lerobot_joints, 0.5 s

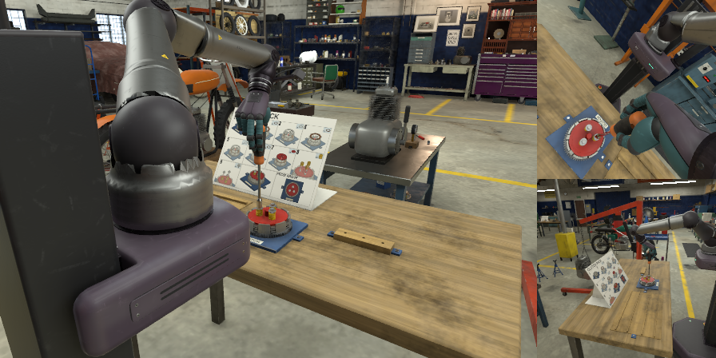R joints -54 63 -61 66 38 111 154, 491 186 241, 0 -1 -100, -92 -39 0, 24, tips 15 27 124, 24 66 125, 6 65 125, -10 43 55, -22 42 51. Torso joints 797. Base. Camera -222 -419 489, 73 59 -34, 63 -78 0
{"j1.pos": -53.9, "j2.pos": 63.4, "j3.pos": -61.5, "j4.pos": 66.4, "j5.pos": 37.6, "j6.pos": 111.0, "j7.pos": 154.1, "grip.pos": 25, "thumb_x.pos": 15.1, "thumb_y.pos": 26.6, "thumb_z.pos": 123.8, "index_x.pos": 23.7, "index_y.pos": 65.6, "index_z.pos": 125.3, "middle_x.pos": 6.3, "middle_y.pos": 64.9, "middle_z.pos": 124.8, "ring_x.pos": -9.8, "ring_y.pos": 42.9, "ring_z.pos": 55.4, "little_x.pos": -22.3, "little_y.pos": 41.6, "little_z.pos": 50.6, "t1.pos": 797.1, "forward.pos": 0.0, "left.pos": 0.0, "turn_left.pos": 0.0}

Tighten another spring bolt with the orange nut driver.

{"j1.pos": -53.6, "j2.pos": 63.5, "j3.pos": -61.3, "j4.pos": 66.2, "j5.pos": 38.0, "j6.pos": 111.3, "j7.pos": 154.3, "grip.pos": 32, "thumb_x.pos": 15.1, "thumb_y.pos": 22.2, "thumb_z.pos": 124.1, "index_x.pos": 23.5, "index_y.pos": 69.6, "index_z.pos": 125.1, "middle_x.pos": 6.7, "middle_y.pos": 69.4, "middle_z.pos": 125.1, "ring_x.pos": -9.9, "ring_y.pos": 43.1, "ring_z.pos": 55.3, "little_x.pos": -22.0, "little_y.pos": 41.6, "little_z.pos": 50.5, "t1.pos": 797.1, "forward.pos": 0.1, "left.pos": 0.0, "turn_left.pos": 0.0}
